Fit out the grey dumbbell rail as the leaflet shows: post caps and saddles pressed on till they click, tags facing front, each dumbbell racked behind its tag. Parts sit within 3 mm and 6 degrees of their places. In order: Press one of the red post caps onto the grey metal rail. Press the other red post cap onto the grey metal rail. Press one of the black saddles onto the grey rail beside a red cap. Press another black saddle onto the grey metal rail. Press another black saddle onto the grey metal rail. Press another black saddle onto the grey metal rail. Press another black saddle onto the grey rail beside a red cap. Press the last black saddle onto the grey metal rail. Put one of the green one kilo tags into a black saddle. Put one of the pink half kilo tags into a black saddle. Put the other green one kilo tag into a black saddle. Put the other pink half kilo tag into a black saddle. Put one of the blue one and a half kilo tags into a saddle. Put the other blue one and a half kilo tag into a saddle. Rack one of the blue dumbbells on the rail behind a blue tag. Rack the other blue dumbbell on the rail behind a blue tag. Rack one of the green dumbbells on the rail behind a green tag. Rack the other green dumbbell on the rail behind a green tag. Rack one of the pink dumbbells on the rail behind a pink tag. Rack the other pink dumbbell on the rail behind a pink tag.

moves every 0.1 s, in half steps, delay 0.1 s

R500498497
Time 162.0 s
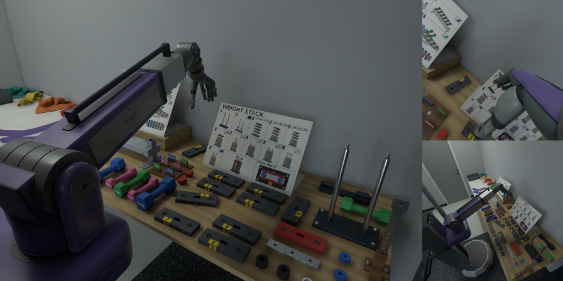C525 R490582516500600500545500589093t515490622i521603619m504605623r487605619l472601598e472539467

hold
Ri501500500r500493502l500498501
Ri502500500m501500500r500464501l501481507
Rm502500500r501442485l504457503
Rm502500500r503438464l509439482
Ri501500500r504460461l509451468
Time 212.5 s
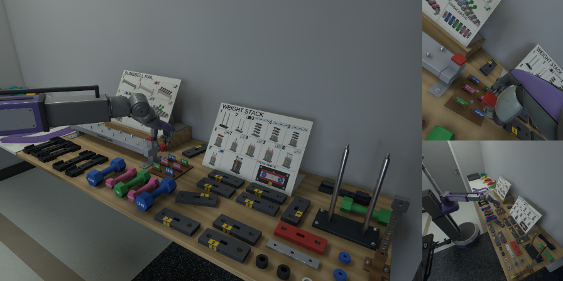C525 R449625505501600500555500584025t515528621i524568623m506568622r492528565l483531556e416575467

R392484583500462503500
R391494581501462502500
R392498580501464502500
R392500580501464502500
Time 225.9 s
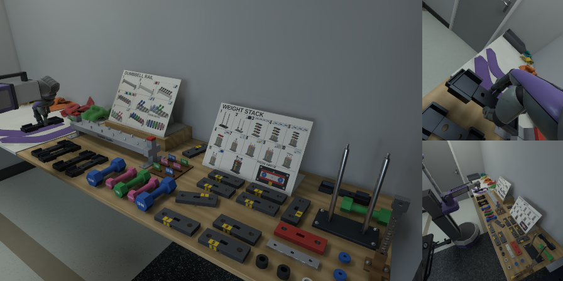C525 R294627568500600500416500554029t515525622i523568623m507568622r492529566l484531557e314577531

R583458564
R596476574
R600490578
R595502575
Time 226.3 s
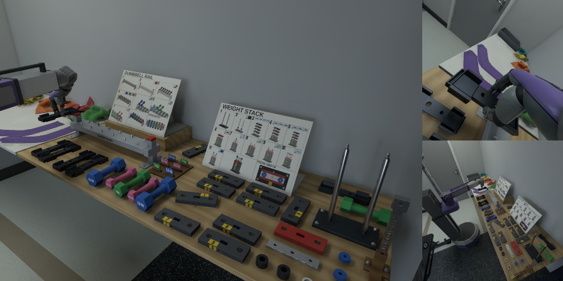C525 R311620582500600500416500554029t515525622i523568623m507568622r492529565l484531557e328570544

R587514566
R571530553
R552544538
R533546525
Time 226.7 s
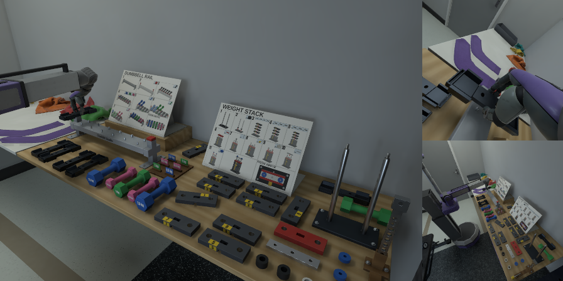C525 R327624595500600500415500553029t515525622i523568623m507568622r492529565l484531557e344573558

R517534512
R507518502
hold
R502498496
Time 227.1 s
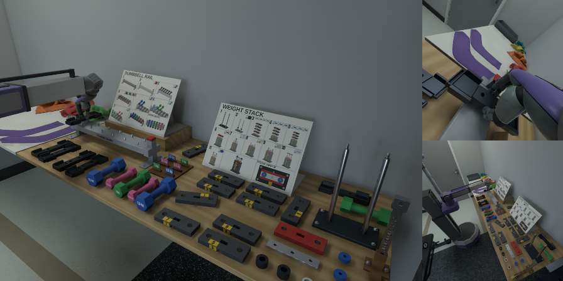C525 R331631598500600500416500554029t515525622i523568623m507568622r492529565l484531557e348579562

hold
hold
hold
hold
hold
R500496497
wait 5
R499504498
R499510498498500501500
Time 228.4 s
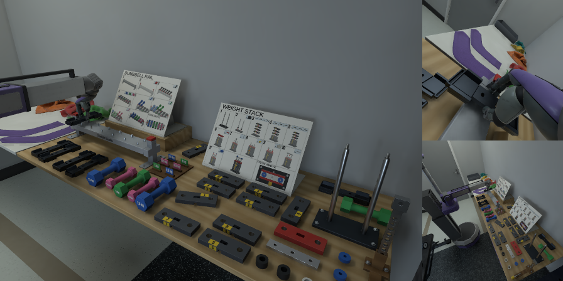C525 R331631598500600500416500554029t515525622i523568623m507568622r492529565l484531557e348579562

R502512499
R503508497
R500506497
R496504498
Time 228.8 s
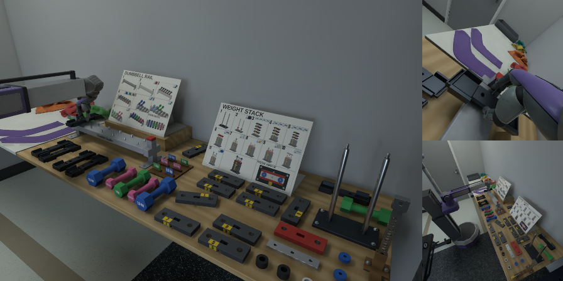C525 R331634598500600499416500554029t515525622i523568623m507568622r492529565l484531557e348582562

R499508498
R500512497
R503518497
R500520497
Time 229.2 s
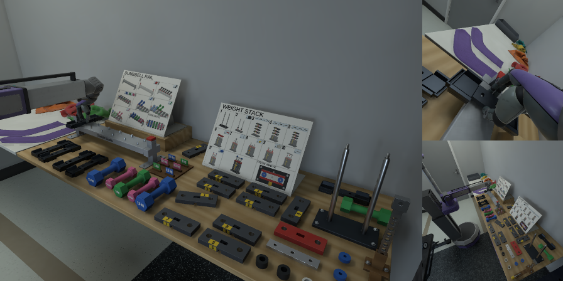C525 R330636598499600499416500554029t515525622i523568623m507568622r492529565l484531557e348583562

R499522498
R499524498
R499524498497500497500
R499522498
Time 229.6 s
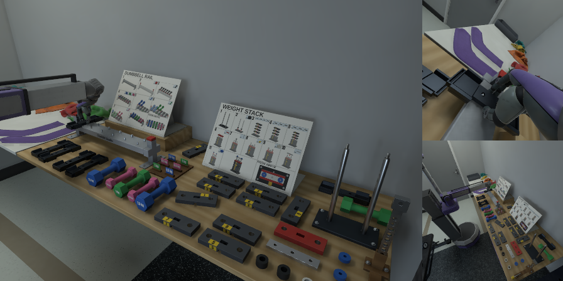C525 R331637598499600501416498554028t515525621i523568623m507568622r492529565l484531557e349585562

R499510498
R499500498
R499494498
R499490498
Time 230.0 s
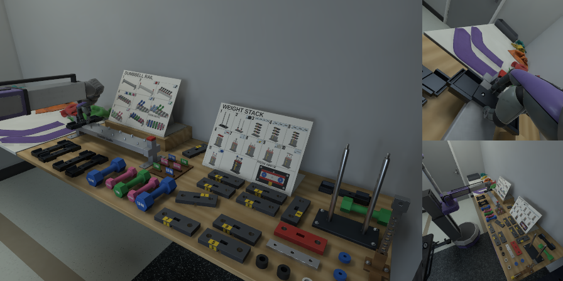C525 R331637598499600500416499554028t515525621i523569623m507569623r492529565l484531557e348585562

R499488498
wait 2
R499494498t501512497i499493499m499494498r500500499
R499496498t500500499i500499500m500500499r500500501l500500501
R499498498t500499500i500501500m500501500r499500500l499500500
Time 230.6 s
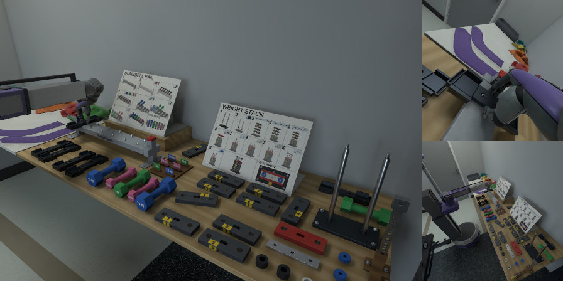C525 R331637598500600500416500554029t515525621i523569623m507569623r492529565l484531557e348584562

Rr500500499l500500499
Rt500499500i500501500m500501500r500500499l501500500
Ri500501500m500502500l501500500
Rt500495500i500505500m500506499r500500501l500500501
Rt500493500i500508500m500512499r500500503l500500506
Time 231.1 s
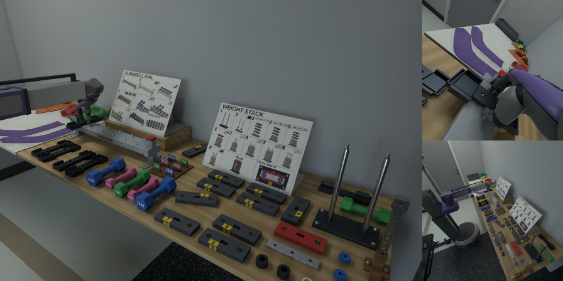C525 R331637598500600500416500554033t515523621i523571623m507570624r492529565l484531556e348584562

R499490498m500514499r499502506l500499507
R496478498m499514499r499502508l499501507
R493462488t500499501m499513499r499501506l499500505
R489454470m499509499r500500505
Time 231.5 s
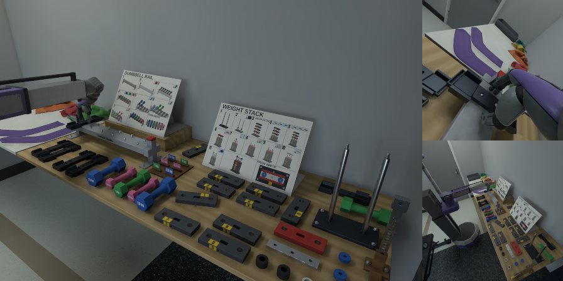C525 R331635597500600500416500554048t515516621i523579623m506579622r492530573l483531563e349583562

R487460443r500501504l500501506
R486472419m500496501l500502506
R481486394m500493501
R477494377
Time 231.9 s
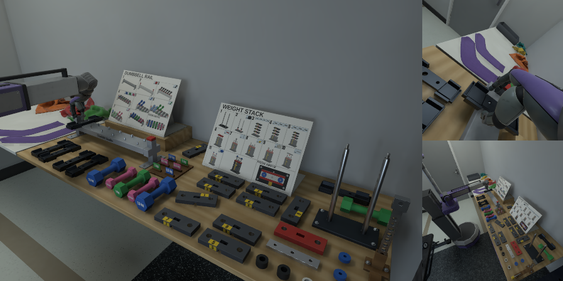C525 R328628585500600500416500554051t515516622i523579623m506584622r492531578l482532569e345577552

R474506367
R474520367500498500500
R476542382
R482564401
